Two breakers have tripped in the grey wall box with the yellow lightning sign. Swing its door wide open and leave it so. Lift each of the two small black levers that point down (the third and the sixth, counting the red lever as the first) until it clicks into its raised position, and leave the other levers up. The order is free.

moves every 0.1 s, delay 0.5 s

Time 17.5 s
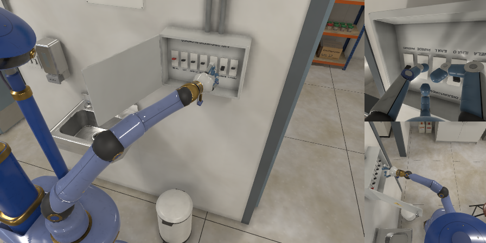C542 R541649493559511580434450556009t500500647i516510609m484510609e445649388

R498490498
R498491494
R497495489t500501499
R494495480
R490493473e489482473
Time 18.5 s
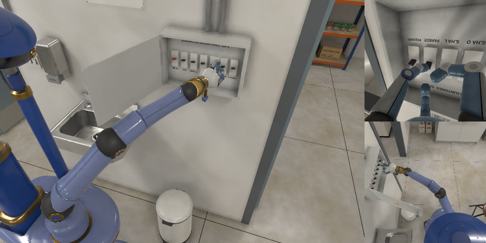C542 R541641489560510580434450556009t500500646i516510609m484510609e442646387

R492495486
R497498494
hold
hold
hold
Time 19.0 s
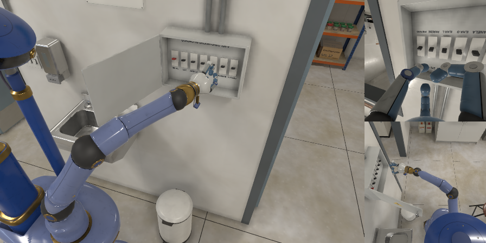C542 R531636471560510579434451556009t500500646i516510609m484510609e432637370

hold
R500500500
hold
R500500501
hold
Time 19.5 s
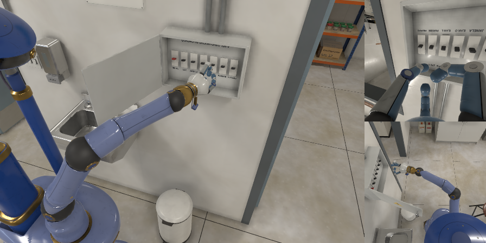C542 R531635470560510580434451556009t500500646i516510609m484510609e431636368

hold
hold
Rt500495502i501500504m499500504
Rt500476508i509504521m491505521
Rt500453508i529516536m471517536
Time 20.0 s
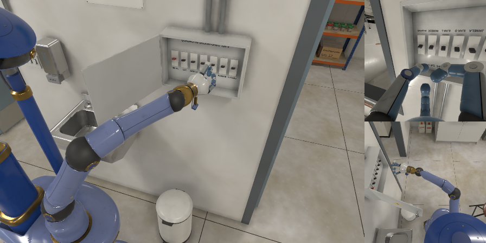C542 R531635470559510580434451556009t500500646i516510609m484510609e431636369

Rt500435501i544525533m457525533
Rt500443494i546527517m455526517
Rt500463492
Rt500483494m486508498
hold
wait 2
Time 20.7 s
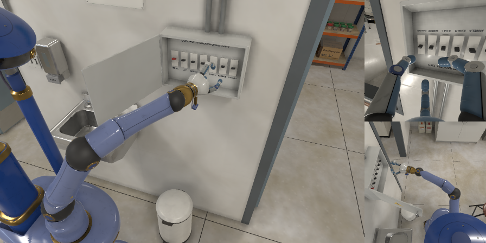C542 R531635470559510580434451556097t500444654i550528647m451529647e431636369

Rm499500500
hold
hold
hold
hold
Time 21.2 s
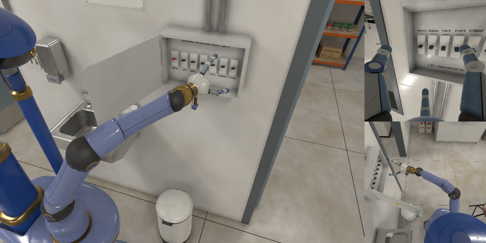C542 R531635470559510580434451556142t500418646i571541647m430541646e431636369

hold
hold
hold
hold
hold
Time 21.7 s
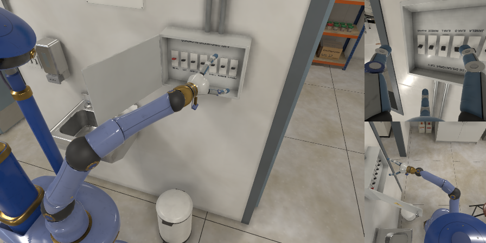C542 R531635470559510580434451556142t500418646i571541647m429541646e431636369

hold
hold
hold
hold
hold
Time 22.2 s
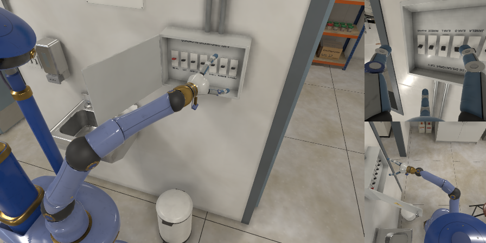C542 R531635470559510580434451556142t500418646i571541647m429541646e431636369

done
